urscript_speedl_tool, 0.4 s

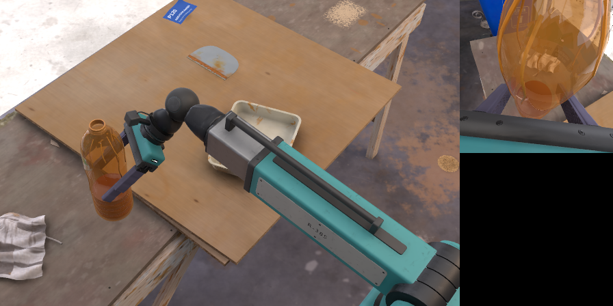R -266 1146 851, -68 69 -23, -32 0 95, 88. Camera 1343, 1 77 63, 100 -2 0

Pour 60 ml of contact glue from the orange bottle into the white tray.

speedl(in_tool([0.000, 0.000, 0.000, 0.00, 0.00, 0.00]), a=5)
rq_move(86)
